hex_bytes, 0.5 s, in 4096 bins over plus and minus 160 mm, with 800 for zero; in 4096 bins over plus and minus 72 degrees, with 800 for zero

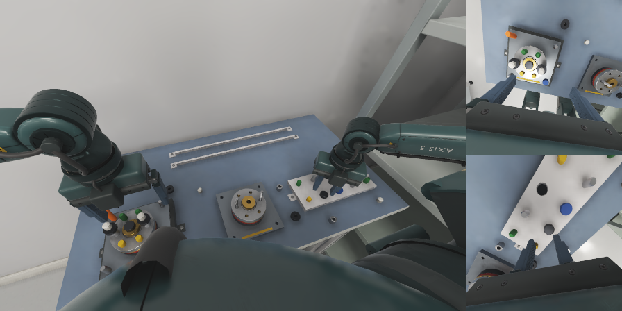R 270 469 293, 0 100 0, 93 0 -38, 37. L -198 341 171, 0 100 0, 95 -1 31, 107. Base. Camera 531, 0 74 67, 100 0 0

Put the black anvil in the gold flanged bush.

862891850800800800AA580080080080080080006F800800800
